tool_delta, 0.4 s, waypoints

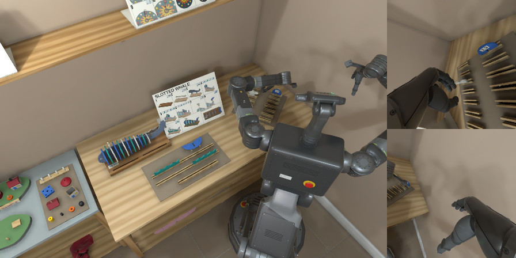R 726 902 946, 0 100 0, 37 0 93, 96, tips 15 -12 123, 21 106 124, 4 106 125, -13 107 122, -28 104 102. L 394 1214 1261, -48 88 0, -2 -1 -100, 19, tips 16 -30 124, 24 -63 125, 7 -63 126, -10 -41 66, -21 -39 59. Base. Camera 1360, -4 79 62, 100 4 0

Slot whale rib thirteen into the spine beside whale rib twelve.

R499500500500500500500t500500500 L626434455527476539501t500500500i500500500m499500500r500500500l500500499 B500500500
